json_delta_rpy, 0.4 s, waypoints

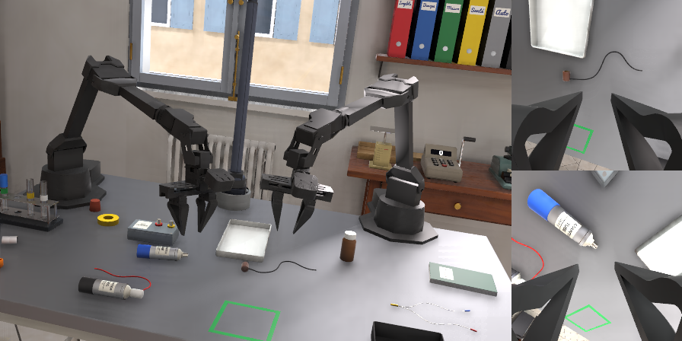R 389 -65 80, 14 6 -99, -70 72 -6, 43. L 397 138 109, 4 -11 -99, -6 99 -11, 34. Camera 1418 67 527, -96 -1 -28, -3 100 9

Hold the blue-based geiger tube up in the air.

{"right": {"position": {"x": 2.0, "y": -77.0, "z": 13.2}, "rotation": {"roll": -3.6, "pitch": 5.5, "yaw": 26.0}, "grip": 0.66}, "left": {"position": {"x": 2.2, "y": -61.6, "z": -21.6}, "rotation": {"roll": 0.0, "pitch": -0.1, "yaw": -1.1}, "grip": 0.52}}
